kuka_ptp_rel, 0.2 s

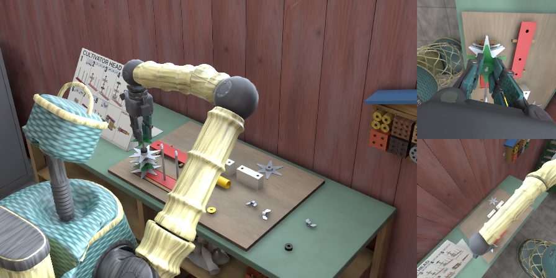R joints 131 4 73 97 -49 -76 11, 572 234 173, 0 0 -100, 94 -35 0, 21. Torso joints 473. Camera -588 -949 1194, 67 52 -54, 60 -80 -3

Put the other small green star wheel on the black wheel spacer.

PTP_REL {A1 -0.54, A2 0.08, A3 0.37, A4 -0.14, A5 -0.53, A6 -0.34, A7 0.20}
GRIP(13.5)
SET_torso({t1 0.9})
